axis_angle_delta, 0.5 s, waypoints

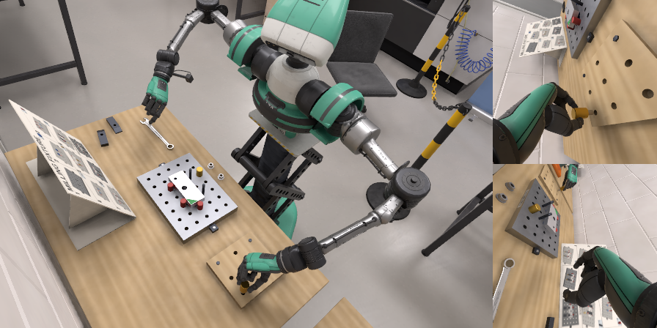R 444 -263 159, 57 -3 -82, 36 90 22, 32, tips 15 14 124, 15 79 125, 6 44 74, -10 40 67, -22 39 60. L 532 390 72, 55 15 -82, -30 95 -3, 8, tips 15 -31 124, 15 -65 125, 6 -44 65, -10 -40 58, -21 -41 53. Base. Camera 850 564 970, -51 -43 -75, -75 64 14

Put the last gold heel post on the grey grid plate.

right position: 0.0 0.0 0.0; rotation: -0.22 -0.97 0.09 0.5; gripper: 3.3; thumb: 0.0 0.0 0.0; index: 0.0 0.0 0.0; middle: 0.0 0.0 0.0; ring: 0.0 0.1 0.0; little: 0.0 0.0 0.1
left position: -3.5 -8.1 1.8; rotation: -0.02 0.00 -1.00 10.9; gripper: 0.0; thumb: 0.1 -1.1 -0.3; index: 0.1 1.0 -0.3; middle: 0.0 0.0 -0.1; ring: -0.1 -0.2 -0.2; little: 0.0 -0.1 -0.2
base: 0.0 0.0 0.1
